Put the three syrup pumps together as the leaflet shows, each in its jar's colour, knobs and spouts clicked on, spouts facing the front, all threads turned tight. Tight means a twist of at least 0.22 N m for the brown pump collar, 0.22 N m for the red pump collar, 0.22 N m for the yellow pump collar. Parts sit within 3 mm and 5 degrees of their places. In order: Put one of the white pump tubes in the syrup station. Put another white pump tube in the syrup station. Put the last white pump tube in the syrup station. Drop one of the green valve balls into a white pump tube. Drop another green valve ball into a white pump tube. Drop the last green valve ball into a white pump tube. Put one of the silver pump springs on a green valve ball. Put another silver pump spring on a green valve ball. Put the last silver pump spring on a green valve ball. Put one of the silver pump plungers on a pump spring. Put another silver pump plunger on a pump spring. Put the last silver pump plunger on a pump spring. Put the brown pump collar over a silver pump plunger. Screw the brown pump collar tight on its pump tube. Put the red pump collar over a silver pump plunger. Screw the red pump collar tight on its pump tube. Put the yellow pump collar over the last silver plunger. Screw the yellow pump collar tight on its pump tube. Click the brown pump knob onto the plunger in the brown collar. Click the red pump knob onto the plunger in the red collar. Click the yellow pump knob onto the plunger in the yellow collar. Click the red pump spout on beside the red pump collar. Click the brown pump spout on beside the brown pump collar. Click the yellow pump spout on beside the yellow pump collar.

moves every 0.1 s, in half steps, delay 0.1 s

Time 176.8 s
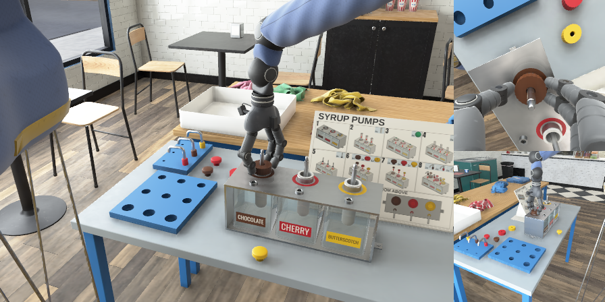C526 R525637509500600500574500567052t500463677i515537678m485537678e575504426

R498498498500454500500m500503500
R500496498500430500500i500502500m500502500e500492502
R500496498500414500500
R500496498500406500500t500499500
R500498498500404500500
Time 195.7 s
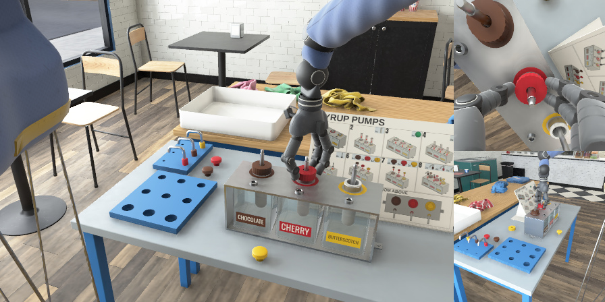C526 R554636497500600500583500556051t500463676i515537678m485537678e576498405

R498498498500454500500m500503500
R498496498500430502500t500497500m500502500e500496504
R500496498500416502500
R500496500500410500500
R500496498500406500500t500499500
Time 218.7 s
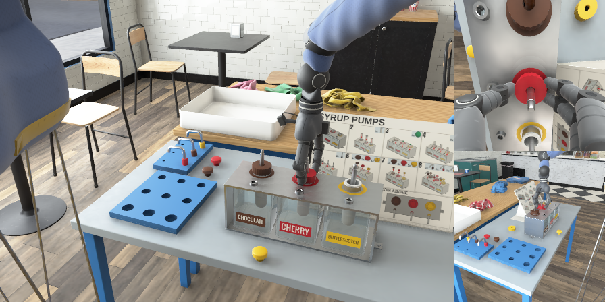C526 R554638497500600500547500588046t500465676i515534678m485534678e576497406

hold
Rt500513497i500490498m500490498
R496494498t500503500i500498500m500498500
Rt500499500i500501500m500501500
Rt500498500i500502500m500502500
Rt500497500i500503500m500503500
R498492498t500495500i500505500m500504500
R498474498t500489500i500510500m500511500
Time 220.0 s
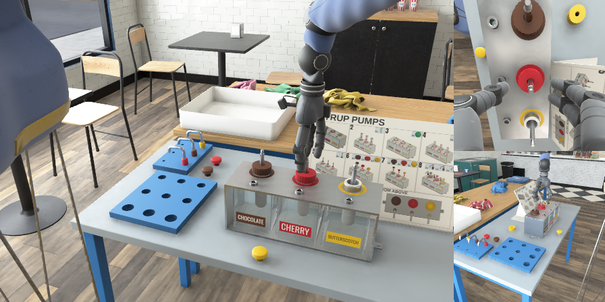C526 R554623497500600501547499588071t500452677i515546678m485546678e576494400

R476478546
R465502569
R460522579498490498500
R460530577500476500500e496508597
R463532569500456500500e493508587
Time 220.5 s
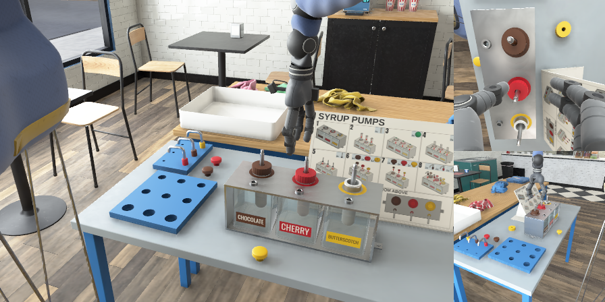C526 R546622513500600500543500591071t500452677i515546678m485546678e576495421

R467530563502440500500e490512579
R467532559502432500500e488510577
R468536557502430500500
R468536559502432500500
R470540556502432502500
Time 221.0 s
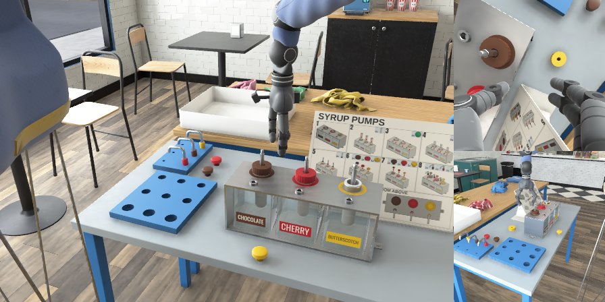C526 R538632530500600500486500599071t500452677i515546678m485546678e572498442

R470542555502432502500e480512572
R472544552502432500500
R474546550502430500500
R476552546502430500500
R477558540502432500500
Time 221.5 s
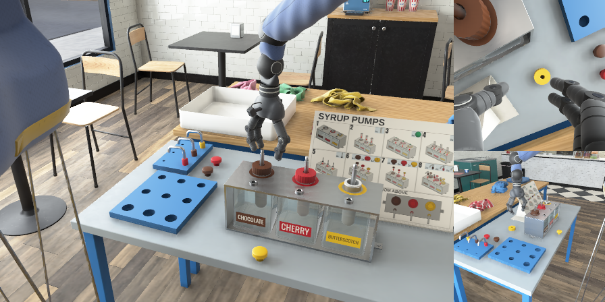C526 R531645545499600500429500570071t500452677i515546678m485546678e566503462

R479562534502432500500e471524560
R484566527502432500500e470522556
R487566517502434500500e472524550
R493556509502448500500
R496540502502466500500
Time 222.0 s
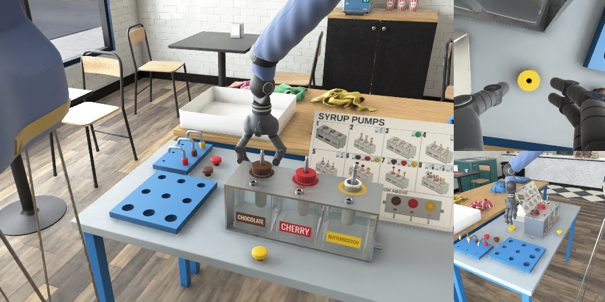C526 R527663553499600499401499516071t500452677i515546678m485546678e558508476

R498518500502482500500
R498504496
hold
hold
R500506500t500504500i500496500m500496500
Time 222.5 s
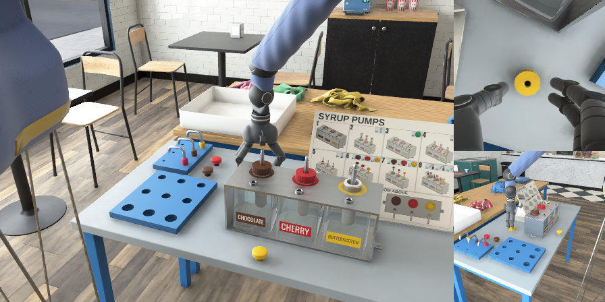C526 R527668553499600500400499504071t500452677i515546678m485546678e558510477

R504518500t500505500i500495500m500495500
R504526500t500505500i500495500m500495500
R504528500t500505500i500495500m500495500
R500524500t500505500i500495500m500495500
R498518498t500505500i500495500m500495500
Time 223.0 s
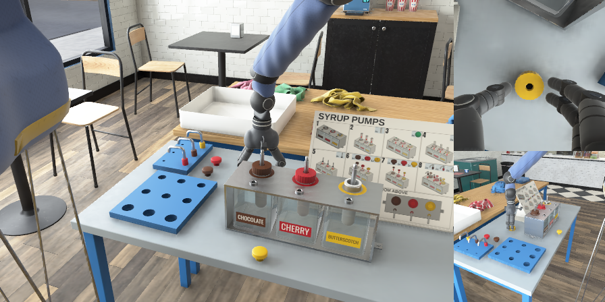C526 R529674554499600500400499504059t500459677i515540678m485540678e556514478

Rt500505500i500495500m500495500
R498498498t500505500i500495500m500495500
Rt500506500i500494500m500495500
Rt500502500i500499500m500499500
Rt500508497i500494498m500494498
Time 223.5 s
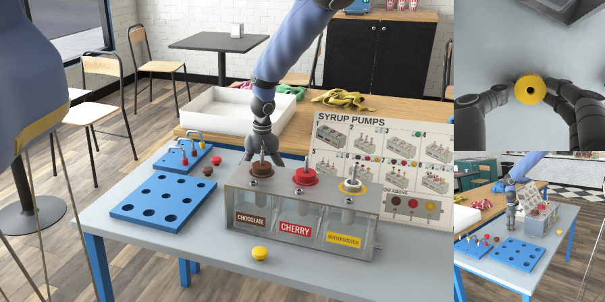C526 R529676553499600500400499504049t500464677i515535679m485535679e556515478

Rt500516495i500488497m500488497
Rt500521494i500484496m500485496
Rm500485496
R498492498t500520494i500484496m500484496
R498474498500494500500i500483496
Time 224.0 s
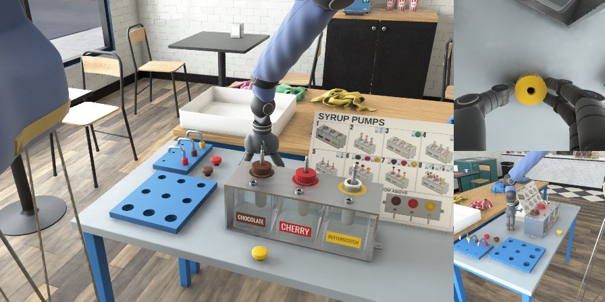C526 R529676553499600500400499504046t500466676i515534678m485534678e556515478

R498450498500488500500e508470495
R502422496500478500500e515452487
R505404490500468500500e524452470
R509396485500464500500e529458456
R514396479498464500500e526458454
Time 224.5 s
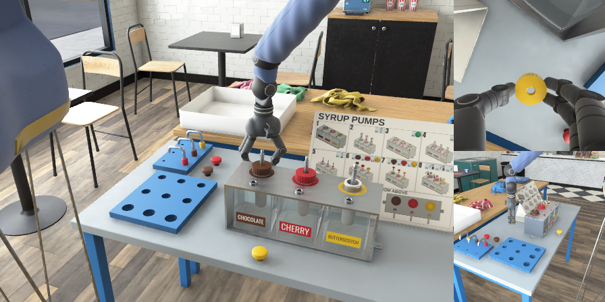C526 R530656552499600501402499481046t500466676i515534678m485534678e562503471

R522398472498464500500e524450454
R525404466498464500500e524448450
R533410455498464500500e526452442
R538416449498464500500e527458432
R544422442498464500500e524462426
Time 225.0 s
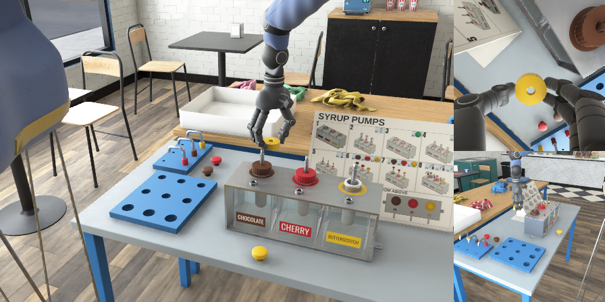C526 R538631542499600500414499450046t500466676i515534678m485534678e569489453

R549432436498464500500e524474418
R553440432498462500500e523496408
R554448428498462500500e522506400
R558456423498464500500e516504402
R560462423498464500500e511496411
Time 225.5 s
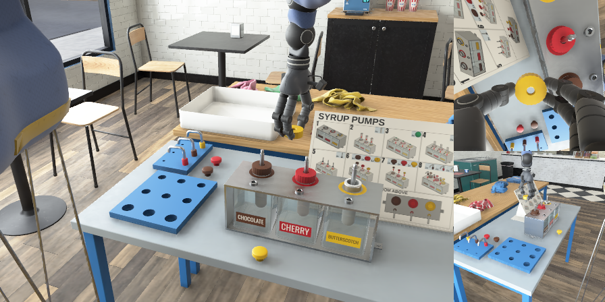C526 R553616523499600500436499423046t500466676i515534678m485534678e575486427

R560468423500464498500
R560470421500464498500
R560476419498464500500
R562480419498464500500
R562488419500464500500
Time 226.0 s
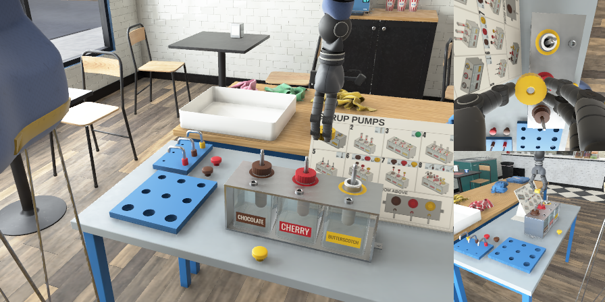C526 R570610502499600500466499406046t500466676i515534678m485534678e576488401

R560496421500466498500
R551514432498468498500
R538530447498472500500
R522536468500480500500
R509534487500486498500
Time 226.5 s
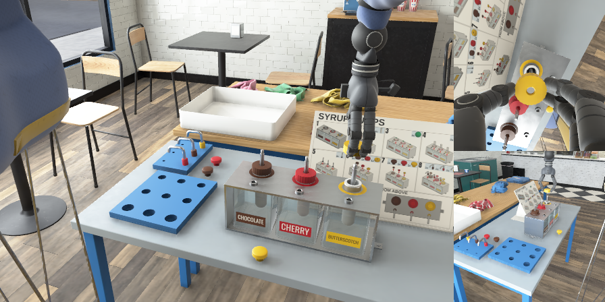C526 R583615486499600499492499400046t500466676i515534678m485534678e574492386

R500520494
hold
hold
hold
R498504500502500500500
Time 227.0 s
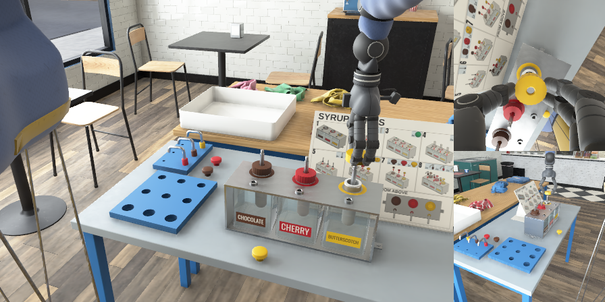C526 R583618485500600499495499400046t500466676i515534678m485534678e574492386

R498512502
R496520500
R496524500
R496532500
R498536500
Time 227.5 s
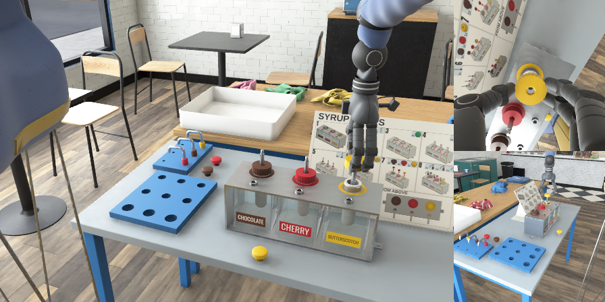C526 R583625486500600500496500400046t500466676i515534678m485534678e575492389

R498544496
R498546496
R496536498
R498520500
R498506498
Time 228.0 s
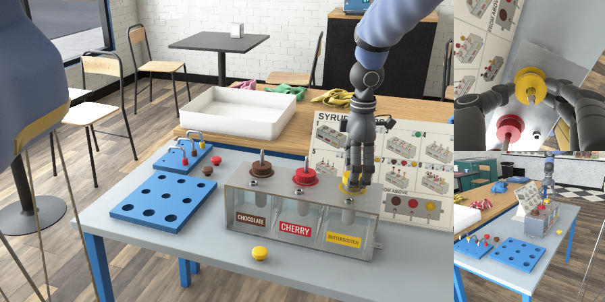C526 R583636486500600499496499400046t500466676i515535678m485535678e575493394

R498498498
hold
hold
R500498498502540500500
R500498498502578500500
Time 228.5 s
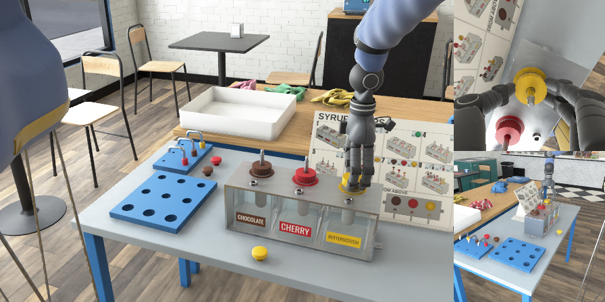C526 R583636486500600500485500401046t500466676i515535678m485534678e575493393

R500498498500594500500
R500498498500596498500
R500498498500596498500
R498498498500596500500
R498498498500596500500
